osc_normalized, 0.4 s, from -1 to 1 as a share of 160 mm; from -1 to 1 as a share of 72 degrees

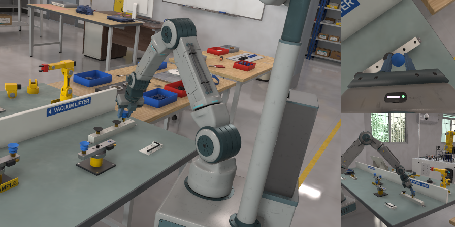R 538 -383 84, 36 -34 -87, -69 -72 -1, 32. Camera -64 1099 717, 24 -91 -35, -94 -30 14

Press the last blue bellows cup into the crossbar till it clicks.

[-0.135, 0.550, 0.110, 0.000, 0.000, 0.000, 1.00]
